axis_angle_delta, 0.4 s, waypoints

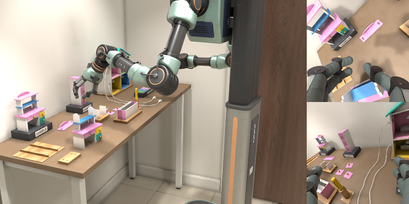R 528 -171 176, 72 64 -26, 58 -77 -28, 126, tips 0 -75 146, 12 74 147, -12 74 147. L 505 387 197, 54 17 -82, -43 -79 -44, 18, tips 0 18 145, 12 -17 146, -12 -17 147. Base. Camera -598 1562 682, 50 -81 -31, -85 -52 -1

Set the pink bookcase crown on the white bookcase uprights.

right position: 0.1 0.1 0.0; rotation: -0.65 -0.08 -0.76 0.1
left position: -0.1 0.2 0.0; rotation: -0.54 0.65 0.53 0.8; gripper: 1.8; thumb: 0.0 0.0 0.0; index: 0.0 0.0 0.1; middle: 0.0 0.0 0.0
base: -1.3 11.7 -10.9
